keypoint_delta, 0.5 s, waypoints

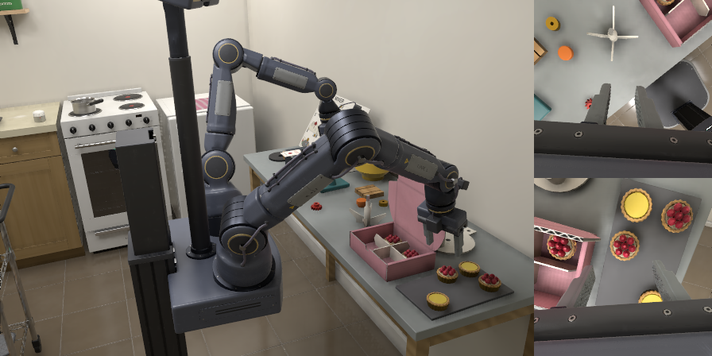R 426 663 1095, 20 97 17, 65 0 -76, 71. L 205 544 1472, 19 98 -9, -43 0 -90, 30. Base. Camera 786, -2 38 92, 100 5 0

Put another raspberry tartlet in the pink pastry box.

R617554463465501488503500533 L500500500 B500500500
